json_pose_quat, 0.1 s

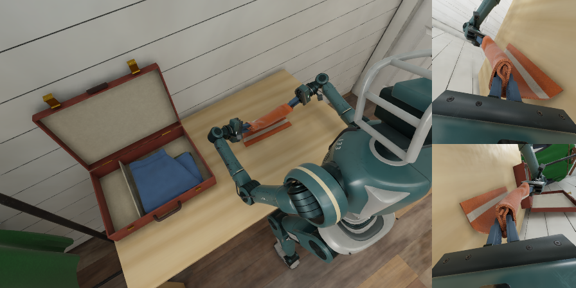R 511 -134 95, 0 93 -37, 7 37 93, 11. L 511 102 94, -1 -93 -36, -29 35 -89, 10. Base. Camera -37 514 1006, 51 -20 -84, -49 -87 -9
{"right": {"position": [0.511, -0.134, 0.095], "rotation": [0.018, -0.030, -0.828, -0.559], "gripper": 0.011}, "left": {"position": [0.511, 0.102, 0.094], "rotation": [0.088, 0.118, -0.818, 0.557], "gripper": 0.010}, "base": [0.000, 0.000, 0.000]}

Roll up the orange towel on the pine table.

{"right": {"position": [0.526, -0.135, 0.074], "rotation": [0.016, -0.031, -0.848, -0.529], "gripper": 0.008}, "left": {"position": [0.526, 0.102, 0.073], "rotation": [0.077, 0.116, -0.837, 0.528], "gripper": 0.008}}
